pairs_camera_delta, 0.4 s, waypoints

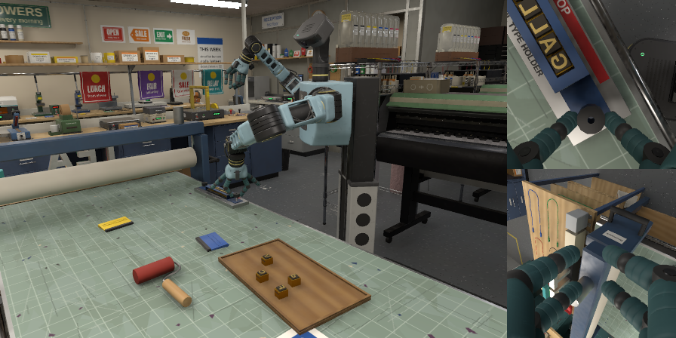R -111 -418 1795, -50 74 44, 65 66 -38, 18, tips 19 -17 131, 19 17 131, -19 17 131, -19 -17 131. L -69 86 1445, -3 80 60, 99 -6 14, 112, tips 19 92 115, 19 -92 115, -19 -19 132, -19 19 132. Base. Camera 514, -3 -97 -26

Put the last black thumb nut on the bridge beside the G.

R: position x=+0 y=+0 z=+0 rotation rx=+0.1 ry=+0.0 rz=+0.0 grip=-1 thumb thumb_x=+0 thumb_y=+0 thumb_z=-1 index index_x=+0 index_y=+0 index_z=+1 middle middle_x=+0 middle_y=+0 middle_z=+1 ring ring_x=+0 ring_y=+1 ring_z=-1 | L: position x=+0 y=+8 z=+2 thumb thumb_x=+0 thumb_y=+0 thumb_z=+0 index index_x=+0 index_y=+0 index_z=-1 middle middle_x=+0 middle_y=+10 middle_z=-3 ring ring_x=+0 ring_y=-9 ring_z=-3 | base forward=+0 left=+0 turn_left=+0.0
